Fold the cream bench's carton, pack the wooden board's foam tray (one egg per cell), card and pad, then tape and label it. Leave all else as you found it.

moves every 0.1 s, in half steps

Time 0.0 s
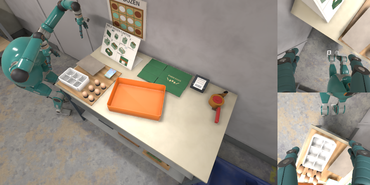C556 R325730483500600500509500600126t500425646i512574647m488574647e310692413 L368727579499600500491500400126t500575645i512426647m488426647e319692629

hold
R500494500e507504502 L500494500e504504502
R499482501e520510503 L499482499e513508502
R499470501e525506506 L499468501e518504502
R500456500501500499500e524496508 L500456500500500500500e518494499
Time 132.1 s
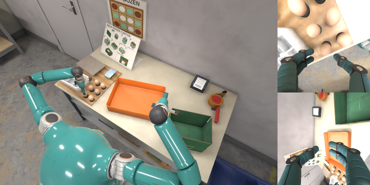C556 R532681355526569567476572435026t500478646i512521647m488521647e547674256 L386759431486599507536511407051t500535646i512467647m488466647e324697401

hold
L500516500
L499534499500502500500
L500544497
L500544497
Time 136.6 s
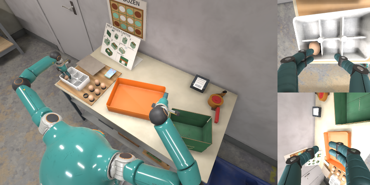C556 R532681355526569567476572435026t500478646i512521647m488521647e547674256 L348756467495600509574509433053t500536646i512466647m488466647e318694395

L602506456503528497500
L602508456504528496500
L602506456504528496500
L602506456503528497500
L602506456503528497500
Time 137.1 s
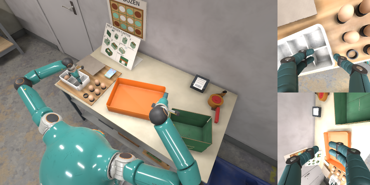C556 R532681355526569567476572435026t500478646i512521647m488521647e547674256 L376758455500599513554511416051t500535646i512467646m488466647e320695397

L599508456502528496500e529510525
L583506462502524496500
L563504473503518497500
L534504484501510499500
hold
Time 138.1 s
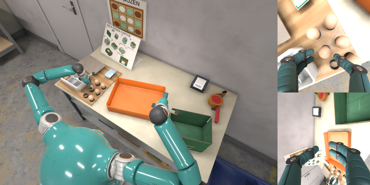C556 R532681355526569567476572435026t500478646i512521647m488521647e547674256 L396761446505599515536512408051t500535646i512467646m488466647e327699403

L503538500
L501542499
L500538500
L500528500t500495499i500504500m500504500
L500516500t500494499i500505500m500505500
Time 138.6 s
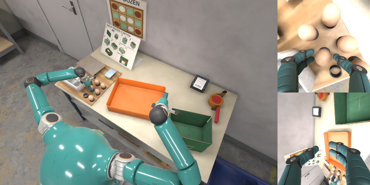C556 R532681355526569567476572435026t500478646i512521647m488521647e547674256 L396771446505599515537512408047t500532646i512468646m488468647e327703404

Lm500505500
Lt500495500i500505500m500505500
Lt500496500i500505500m500505500
Lt500496500i500505500m500501500
Lt500501500i500505500
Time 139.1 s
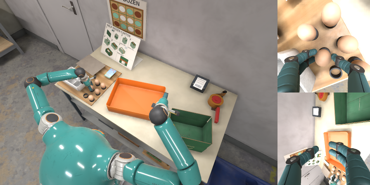C556 R532681355526569567476572435026t500478646i512521647m488521647e547674256 L396771446505599515537512408037t500527645i512475647m488471647e327703404

Lt500500501i500499500m500502499
Lt500496499i500502499m500505499
L500478500t500492498i500504499m500506499
L500450500t500493498
L496426504i500504499m500506499
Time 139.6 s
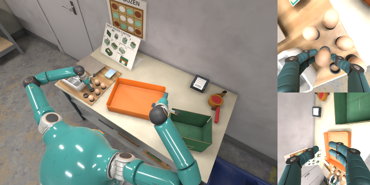C556 R532681355526569567476572435026t500478646i512521647m488521647e547674256 L396763446505599515536512408036t500527645i512475646m488472647e327701403

L488416511500498500500t500493498i500504499m500507498
L464436532499488501500t500492498i500505499
L441470554496476501500t500491498i500506499m500508498
L426492567494470503500
L419498572496470504500
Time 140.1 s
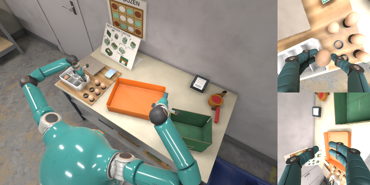C556 R532681355526569567476572435026t500478646i512521647m488521647e547674256 L382752458502599512552510415035t500526645i512476646m488472647e325697402

L418500573496470504500e506500506
L418500573496470504500e512502510
L418500573497470506500e521506516
L418500573497470506500
L422500572497470506500
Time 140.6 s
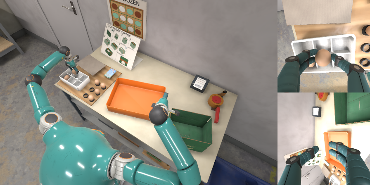C556 R532681355526569567476572435026t500478646i512521647m488521647e547674256 L359752478496600507574508433035t500526645i512476646m488472647e330698405

L425506566497470506500
L439526552498478504500
L461554534500486503500
L481568518
L493562507t500492498i500505499m500507499
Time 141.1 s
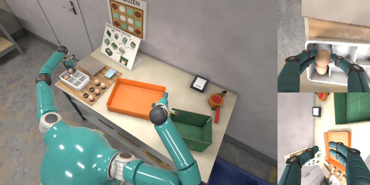C556 R532681355526569567476572435026t500478646i512521647m488521647e547674256 L348764488493600505583509445035t500526645i512476646m488472647e341705412

L499540501t500496499i500502499m500503499
L501518501500500500500t500501500i500499500m500499500
L500512500t500503501i500499500m500499500
Lt500505501i500498500m500498500
Lt500506501i500497500m500497500
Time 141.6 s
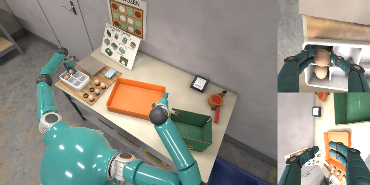C556 R532681355526569567476572435026t500478646i512521647m488521647e547674256 L348766488493600505583508445038t500526644i512473647m488469647e341707412

Lt500507501
Lt500508501
Lt500509502m500497500
L500492500499502501500t500510502
L501464501499506501500i500501500m500498500
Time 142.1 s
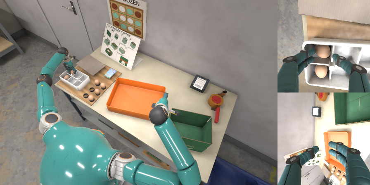C556 R532681355526569567476572435026t500478646i512521647m488521647e547674256 L348765488493600504582508444048t500534646i512471647m488467647e341707412

L511442497497512500500i500496500m500497500
L529444487493518498500t500501500m500500499
L554466476492522500500t500499500m500501500
L576490469492522500500m500501500
L586502463490522498500
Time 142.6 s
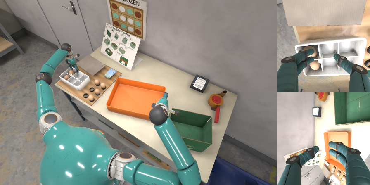C556 R532681355526569567476572435026t500478646i512521647m488521647e547674256 L361755483494600499571504429051t500535646i512467647m488467647e342702412

L589506460490524498500
L589506460490524498500
L587506461492522497500
L589506463492522497500
L590506461490522498500
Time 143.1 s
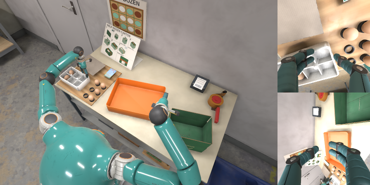C556 R532681355526569567476572435026t500478646i512521647m488521647e547674256 L385757472494600492553496416051t500535646i512467647m488467647e346704414

L589506463490522498500
L587506461492522497500
L577506465492520497500
L563504473493516498500
L541502483496510498500
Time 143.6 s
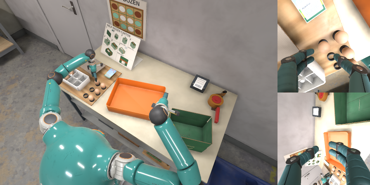C556 R532681355526569567476572435026t500478646i512521647m488521647e547674256 L406758463494599486537489408051t500535646i512467647m488467647e357706417

L517502492
hold
hold
L500502500
L500516500
L499530499
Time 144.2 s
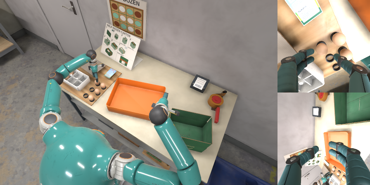C556 R532681355526569567476572435026t500478646i512521647m488521647e547674256 L407760462494599486537489408051t500535646i512467647m488467647e358707417

L499540499
L500544500
L501540499
L500528500t500495500i500504500m500504500
L500516500i500505500m500505500
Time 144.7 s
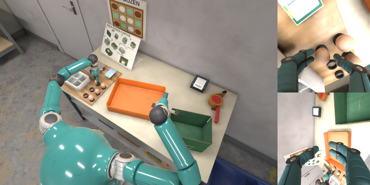C556 R532681355526569567476572435026t500478646i512521647m488521647e547674256 L407770462494599486537489408049t500534646i512468647m488467647e358712417

L500506500t500494500i500505500m500505500
L500502500t500494500i500505500m500501500
Lt500494500i500505500
Lt500494500i500505500m500499500
Lt500498500i500501500m500501500
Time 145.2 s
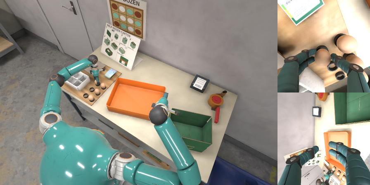C556 R532681355526569567476572435026t500478646i512521647m488521647e547674256 L407771462494599486537489408038t500526646i512473647m488469647e358712417

Lt500496498i500504499m500505499
Lt500493497i500507498m500508499
L500480500t500491497i500508498
L499452499
L494428500i500508498m500507499
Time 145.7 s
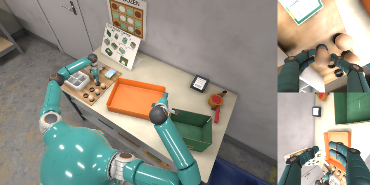C556 R532681355526569567476572435026t500478646i512521647m488521647e547674256 L407766462494599486537489408036t500525645i512474647m488471647e358710417

L489418500500498500500m500507498
L468434498501486499500
L438464493503472497500e435474481
L418488489504466496500e416480472
L411496491504462496500
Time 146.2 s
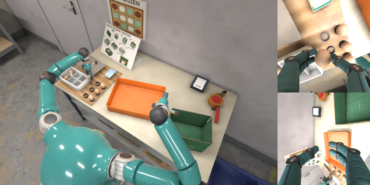C556 R532681355525569567476572435026t500478646i512521647m488521647e547674256 L395752460498599488552490415035t500525645i512474647m488471646e345702413

L410498489504462496500
L413498489506464494500
L413502489504464496500
L414504491504464496500
L434526491504472496500
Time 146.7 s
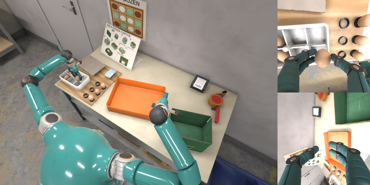C556 R532681355525569567476572435026t500478646i512521647m488521647e547674256 L371753458506600493578491438035t500525645i512474647m488471646e324697401

L456554495503482497500
L479566498500492500500
L494562500t500492498i500507498m500506499
L500542500t500496499i500503499m500503499
L500516500t500501500i500499500m500499500
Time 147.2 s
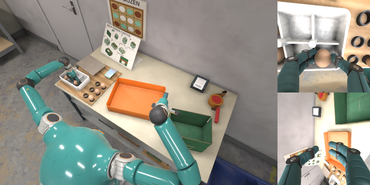C556 R532681355526569567476572435026t500478646i512521647m488521647e547674256 L365766457507600495583491445036t500526646i512474646m488472646e320699398

L501510499500500500500t500501500i500498500m500497501
L500510500t500502500i500496501m500496501
Lt500503499i500495500m500495501
Lm500494501
Lt500502500i500493501m500493502
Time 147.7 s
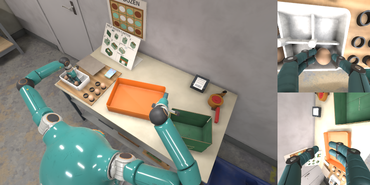C556 R532681355526569567476572435026t500478646i512521647m488521647e547674256 L365766457507600495583492445041t500530645i512473646m488471645e320699398

Li500493501m500492502
L497488500499504499500i500492501m500492502
L499458501500508497500i500491501m500491502
L517442500502516496500t500504500
L540446495502522496500i500499500m500502500
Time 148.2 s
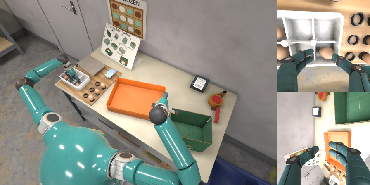C556 R531681355526569567476572435026t500478646i512521647m488521647e547674256 L365761457508600495581491442049t500531646i512465647m488463647e320697398

L565470493502526496500i500501500m500504500
L588492494502526496500i500502500e535510531
L598504493502526496500e540514534
L599506491502526496500
L599508491502526496500
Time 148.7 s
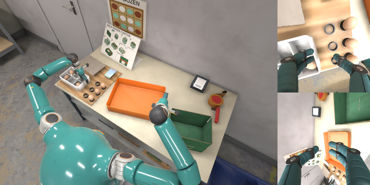C556 R532682355525570567476572435026t500478646i512521647m488521647e546674256 L389757455510599494562489422051t500534645i512466647m488466647e330701406

L598504493503526494500
L599508491503526494500
L598508493503526494500
L586506492502524496500
L569506495500518497500
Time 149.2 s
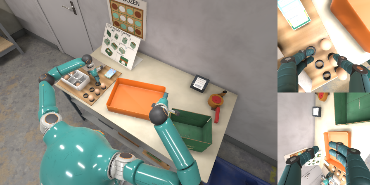C556 R532681355526569567476572435026t500478646i512521647m488521647e546674256 L413758453513599494542489410051t500534645i512466647m488466647e346706414

L541502497500510497500
L514502498501504499500
hold
hold
L499516501
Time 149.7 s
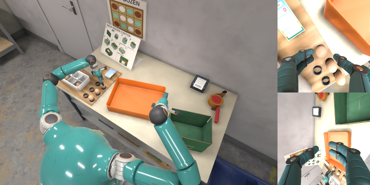C556 R532681355526569567476572435026t500478646i512521647m488521647e546674256 L421758452514599494536489407051t500534645i512466647m488466647e350707416

L498532504
L497542503
L499544501
L501538499
L500528500t500496500i500504500m500505500
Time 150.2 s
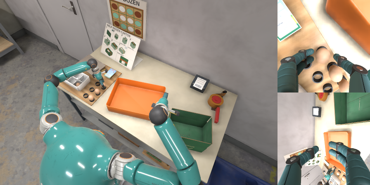C556 R532681355526569567476572435026t500478646i512521647m488521647e546674256 L420769453514599493536489407051t500534645i512466647m488466647e350712415

L500516500t500495500i500505500m500506500
Lt500495500i500505500
L500502500t500495500i500505500m500506500
Lt500495500i500505500m500506500
L500500500t500495500i500505500m500501500
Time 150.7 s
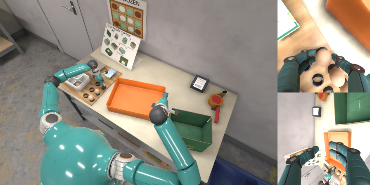C556 R532681355526569567476572435026t500478646i512521647m488521647e546674256 L420771453514599494536489407038t500528646i512473647m488472647e350713415

Lt500501500i500505500m500500499
Lt500498500i500501500m500503499
L500498500t500495499i500503499m500507499
L500474500t500492498i500504499m500508499
L500446500
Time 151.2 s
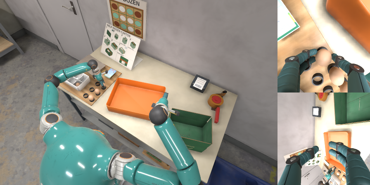C556 R532681355526569567476572435026t500478646i512521647m488521647e546674256 L420769453514599493536489407036t500528646i512475647m488473647e350712415

L494424503t500492498i500505499
L484418507499498501500t500492498e496458496
L457440519497486503500t500491497i500506498m500508498
L429470529497470506500t500490497m500509498
L409496535497464506500
